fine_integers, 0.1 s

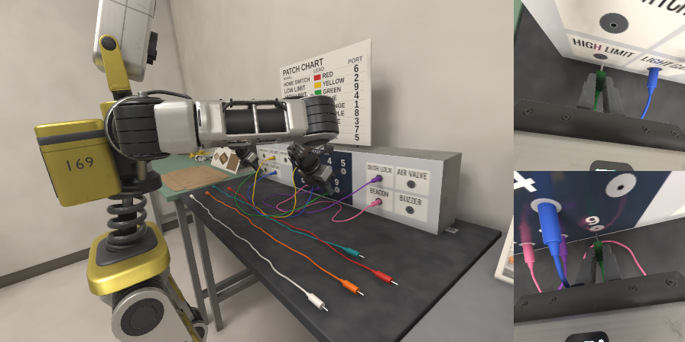R 602 -93 57, 57 0 -82, 0 -100 0, 12. L 601 369 56, 57 0 -82, 0 -100 0, 13. Base. Camera -5 -661 371, 48 84 -26, 85 -52 -12
60163,-9262,5731,-29976,-16,-9385,1226,60084,36851,5643,-29905,-6,-9457,1260,0,0,0

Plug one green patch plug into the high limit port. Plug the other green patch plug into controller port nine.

60201,-9374,5781,-29978,-10,-9386,27,60076,36977,5672,-29908,-2,-9454,26,1,1,1
